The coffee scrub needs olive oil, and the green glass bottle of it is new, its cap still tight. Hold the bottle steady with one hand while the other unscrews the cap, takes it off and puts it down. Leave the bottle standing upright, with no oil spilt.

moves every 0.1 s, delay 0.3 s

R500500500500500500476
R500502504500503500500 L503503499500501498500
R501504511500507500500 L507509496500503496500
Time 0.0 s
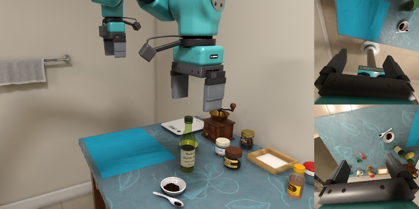C517 R517532369500600501450500587094 L459518469500600500549500413094

R501507519500512500500 L513517493501506493500
R501509525500516500500 L520524489501508489500
R501510529500518500500 L524528487501510486500
R502510529500518500500 L525529487501510485500
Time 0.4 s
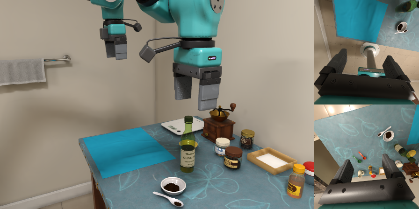C517 R517533373500600501459500591070 L463522468506600501545498411094

R502510529500518500500 L525530486501510485500
R501510528500518499500 L525530486501509485500
R501511529500518499500 L526530486502509485500
R502510528500517500500 L525530486502508485500
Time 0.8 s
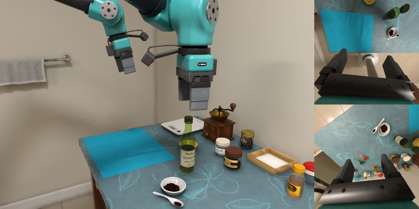C517 R518538386500600500486500599070 L473535462527596500530491405094

R501510529500518500500 L526531485502508484500
R501510528500518500500 L526531486502508484500
R502511528500518500500 L526531486502507484500
R502511528500518500500 L527532486502506484500
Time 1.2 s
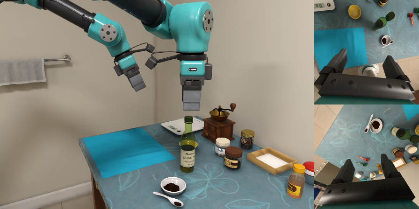C517 R518542399500600500513500599070 L484548455547588498516489402094

R501510529500518499500 L527533486503506484500
R501510529501518499500 L526534487503506483500
R501510528501518500500 L524535488503505483500
R502511528500518500500 L523538489503503483500
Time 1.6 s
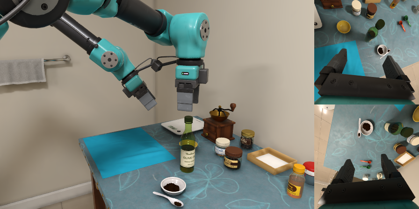C517 R519547411501600500540500592070 L496562449566575495503491400094

R501510529500518500500 L521538493503502483500
R501510529500518500500 L519538496504501483500
R502511528500518500500 L514532498503500486500
R502511529500518500500 L509524499502500490500
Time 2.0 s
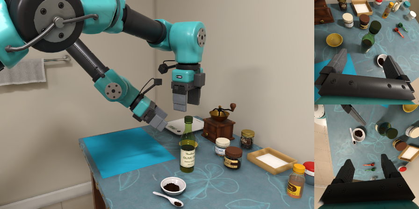C517 R519551424500600500564500577070 L506578445583556494496495400094

R501509525500515499500 L504512500501500495500
R501508521500513499500
R501504512500508500500
R501502505500503500500 L500500500500500500500
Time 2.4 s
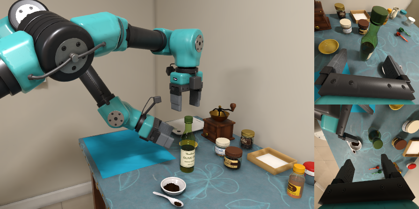C517 R520556436500600500582500558070 L511588444590543495495500400094

hold
R500500500
L500501500500500500490
L504502499
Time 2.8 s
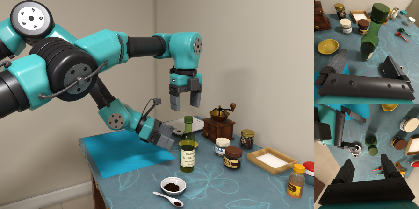C517 R520556439501600500586500552070 L511588444590543495495500400094

L510504498
L519508497
L527511496
L529512496
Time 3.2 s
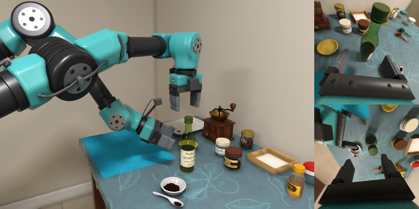C517 R520557439501600500586500552070 L513589444590543495495500400084

L525510497500499500484
L519508498
L514505499
L508503500
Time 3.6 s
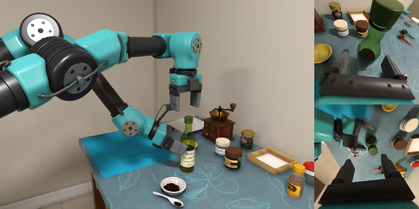C517 R520557439501600500586500552070 L524594442590543496495500400081

hold
hold
L500500500500500500460
L500500500500500500460
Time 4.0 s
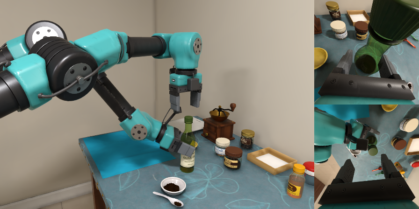C517 R520557439501600500586500552070 L528596442590543496496500400068

L500500500500500500460
L500500500500500500460
L500500500500500500460
L500500500500500500490
